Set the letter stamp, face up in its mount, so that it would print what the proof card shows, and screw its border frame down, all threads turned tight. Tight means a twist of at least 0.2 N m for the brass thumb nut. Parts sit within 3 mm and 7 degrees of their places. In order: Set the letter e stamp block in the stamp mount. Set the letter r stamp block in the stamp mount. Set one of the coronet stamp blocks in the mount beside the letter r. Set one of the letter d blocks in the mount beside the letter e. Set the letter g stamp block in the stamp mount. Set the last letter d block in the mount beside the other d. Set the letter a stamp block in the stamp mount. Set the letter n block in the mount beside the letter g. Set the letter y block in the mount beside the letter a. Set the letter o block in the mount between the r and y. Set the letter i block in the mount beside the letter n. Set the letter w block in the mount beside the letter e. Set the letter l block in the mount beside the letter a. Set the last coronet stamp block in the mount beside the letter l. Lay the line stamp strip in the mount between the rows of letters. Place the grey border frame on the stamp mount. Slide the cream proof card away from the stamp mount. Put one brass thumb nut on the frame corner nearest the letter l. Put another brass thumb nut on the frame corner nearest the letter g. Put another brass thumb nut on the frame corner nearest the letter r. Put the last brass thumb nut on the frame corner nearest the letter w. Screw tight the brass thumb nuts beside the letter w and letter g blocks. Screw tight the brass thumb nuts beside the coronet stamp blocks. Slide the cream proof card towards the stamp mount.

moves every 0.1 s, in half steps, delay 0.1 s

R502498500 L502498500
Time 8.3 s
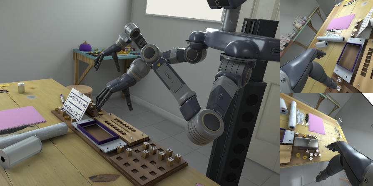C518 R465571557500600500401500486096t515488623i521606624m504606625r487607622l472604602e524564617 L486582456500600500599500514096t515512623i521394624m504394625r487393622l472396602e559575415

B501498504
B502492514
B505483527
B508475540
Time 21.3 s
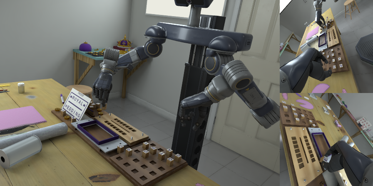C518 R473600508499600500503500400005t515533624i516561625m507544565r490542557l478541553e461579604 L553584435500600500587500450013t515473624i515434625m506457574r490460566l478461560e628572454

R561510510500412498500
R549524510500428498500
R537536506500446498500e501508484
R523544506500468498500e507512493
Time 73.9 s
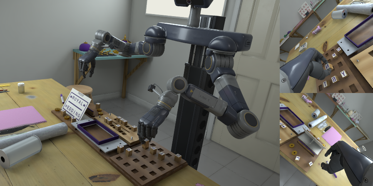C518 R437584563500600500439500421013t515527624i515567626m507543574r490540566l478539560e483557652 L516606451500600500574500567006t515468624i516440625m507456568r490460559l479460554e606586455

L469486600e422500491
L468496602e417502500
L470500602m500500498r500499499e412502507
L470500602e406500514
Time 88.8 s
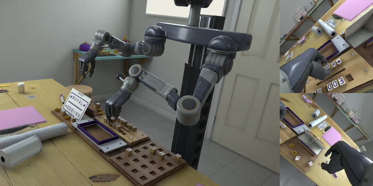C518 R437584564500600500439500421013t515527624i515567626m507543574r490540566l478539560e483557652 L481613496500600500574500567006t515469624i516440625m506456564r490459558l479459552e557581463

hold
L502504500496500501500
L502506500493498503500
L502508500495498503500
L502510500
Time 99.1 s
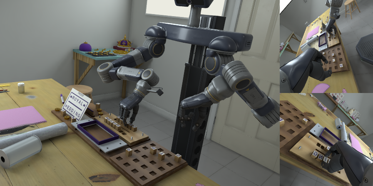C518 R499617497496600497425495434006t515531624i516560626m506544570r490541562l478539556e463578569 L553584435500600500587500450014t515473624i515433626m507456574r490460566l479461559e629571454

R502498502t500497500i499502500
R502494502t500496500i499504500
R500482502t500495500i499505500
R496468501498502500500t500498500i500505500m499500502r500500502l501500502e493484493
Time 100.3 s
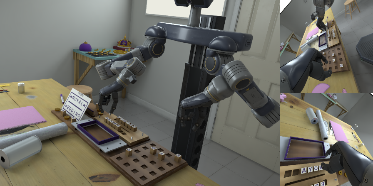C518 R468604496499600493400498493013t515527625i515566625m506544574r490540566l478539559e461575568 L553584435500600500587500450014t515473624i515433626m507456574r490460566l479461559e629571454

R395498506492562501500e499492494
R394498514492556501500
R400500529494546501500
R405502547496534501500
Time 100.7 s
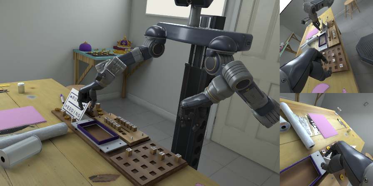C518 R445604498496599489407500537013t515527625i515566625m506544574r490540566l478539560e461573569 L553584435500600500587500450014t515473624i515433626m507456574r490460566l479461559e629571454

R414508562498520502500e485502550
R423518572500510502500e485506564
R431526573e492512570
R437530570e499516567
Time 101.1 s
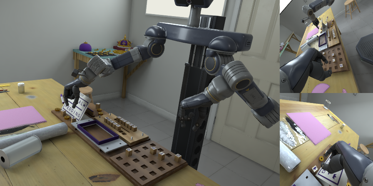C518 R426607511493599488413500550013t515527625i515566625m506544574r490540566l478539560e458575582 L553584435500600500587500450014t515473624i515433626m507456574r490460566l479461559e629571454

R459528548e502514545
R482524523e505510521
hold
hold
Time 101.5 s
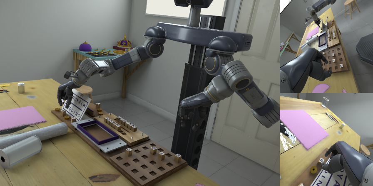C518 R418613520493599488413500550013t515527625i515566625m506544574r490540566l478539560e459577588 L552584435500600500587500450014t515473624i515433626m507456574r490460566l479461559e629571454

R502500500
hold
hold
R498508498
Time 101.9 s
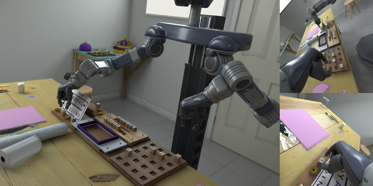C518 R419613519493599488413500550013t515527625i515566625m506544574r490540566l478539560e459577588 L553584435500600500587500450014t515473624i515433626m507456574r490460566l479461559e629571454

R497516495
R498522498
R500524500t500505500i500497501
R502520502t500506500
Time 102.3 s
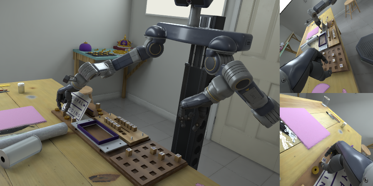C518 R418618518493599488413500550012t515528625i515566625m506544574r490540566l478539560e460579587 L552584435500600500587500450014t515473624i515433626m507456574r490460566l479461559e629571454

R502512502i500495500
Rt500503499i500496499
Rt500507498i501492498m500500498r500501498l501500498
R500500502t500508498i501492498m500500497r500500497
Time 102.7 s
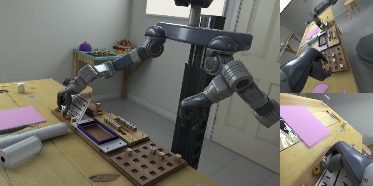C518 R418619519493599488413500550006t515532624i515562626m506544573r490540566l478539559e460580588 L553584435500600500587500450014t515473624i515433626m507456574r490460566l479461559e629571454

R500498502m500500497l501501497
R502486502t501507498m500500497r500500497
R502472502m500500497r500500497l501500498
R500452502m500500497l500500498
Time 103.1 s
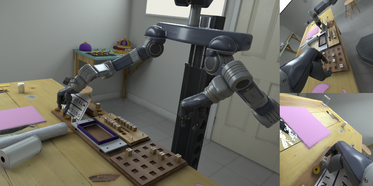C518 R418617519493599488413500550005t515533624i515562626m506544570r490540562l479540556e460579587 L552584435500600500587500450014t515473624i515433626m507456574r490460566l479461559e629571454

R500434502m500500497r500500497l500500498e483468495
R502426502e481464493
R502424502m500500497r500501498l500501498e483464491
R502426500e484462489
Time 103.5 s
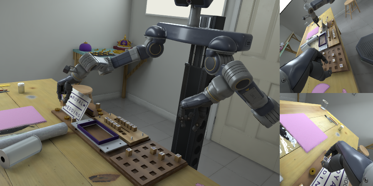C518 R418599519493599488413500550005t515533624i515562626m507544566r490540559l478540553e456572586 L553584435500600500587500450014t515473624i515433626m507456574r490460566l479461559e629571454

R500428502500498500500
R504440503500492500500r500501499l500501499
R510454502500484500500
R516474501500472500500
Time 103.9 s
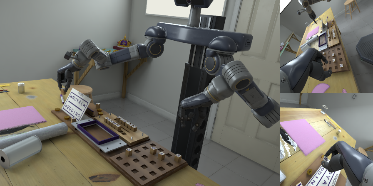C518 R419588518494599488409500542005t515533624i515562626m507544565r490541558l478542552e454566586 L553584435500600500587500450014t515473624i515433626m507456574r490460566l479461559e629571454

R520492501500460500500
R528500501500444500500e503510553
R536500500500430500500e507514568
R543498499500416500500e512516573
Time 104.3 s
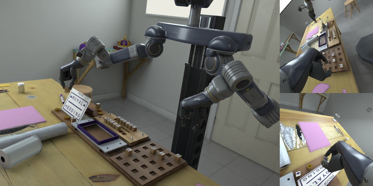C518 R425587518499599487400500505005t515533624i515562626m507544565r490542558l478542552e454568596 L552584435500600500587500450014t515473624i515433626m507456574r490460566l479461559e629571454

R547500498500404498500e518520574
R551500499498400498500e521520567
R551498497498398500500e519516552
R551498497498398500500e514510535
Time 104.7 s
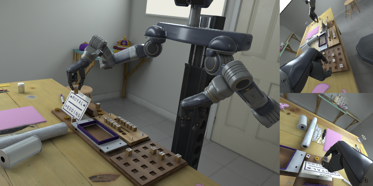C518 R436588517509599490423500436005t515533624i515562626m507544565r490542558l478542552e458571610 L552584435500600500587500450014t515473624i515433626m507456574r490460566l479461559e629571454

R551498497500398498500
R551500497500398498500
R554500495498398498500
R554498495498398498500
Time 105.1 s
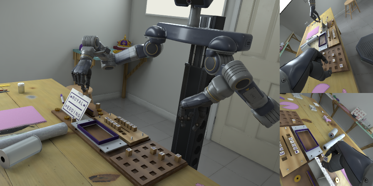C518 R448588517513599499489501401005t515533624i515562626m507544565r490542558l478542552e458572610 L552584435500600500587500450014t515473624i515433626m507456574r490460566l479461559e629571454

R554498495500396498500e479482446
R556498495500396500500e477472435
R556500495500398500500e480474426
R556500495500398498500e486472418
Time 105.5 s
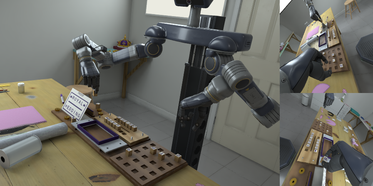C518 R459588516510599509562501422005t515533624i515562626m507544565r490542558l478542552e454567597 L552584435500600500587500450014t515473624i515433626m507456574r490460566l479461559e629571454

R556500495500398498500e483450422
R555500497500398500500e481420432
R555504497500398500500e486400427
R555518497500402500500e499406425
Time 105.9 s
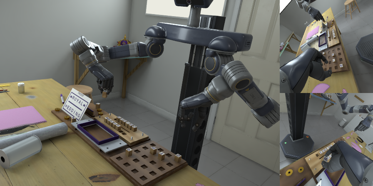C518 R471588515501599514599500488005t515533624i515562626m507544565r490542558l478542552e451551581 L552584435500600500587500450014t515473624i515433626m507456574r490460566l479461559e629571454

R551536499500408500500e510422420
R544548502500418500500e517450426
R536554500500430498500e521480437
R528556501500446498500e517502448
